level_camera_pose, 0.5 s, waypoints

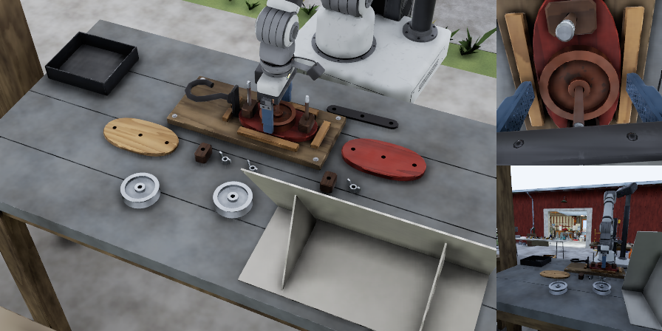R 25 1056 1133, 0 100 0, -39 0 -92, 96. Base. Camera 1932, -3 73 68, 100 4 0
R506764533500600500461500408096 B500500500

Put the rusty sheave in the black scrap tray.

R506765533500600500462500407067
